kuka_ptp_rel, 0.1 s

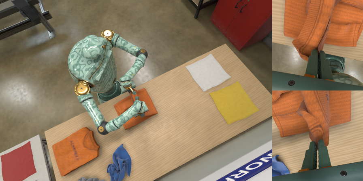R joints 81 43 -61 100 133 -139 -30, 504 -240 1007, 1 0 -100, 70 71 0, 6. L joints 89 -5 -76 98 132 -135 106, 356 -91 1009, 1 1 -100, -70 -71 -1, 4. Torso joints 308. Base. Camera 656 -462 2189, -20 31 -93, 94 33 -9

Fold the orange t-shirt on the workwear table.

R: GRIP(7.3)
L: GRIP(0.7)
SET_base({forward -2.5, left -2.4, turn_left 0.01})
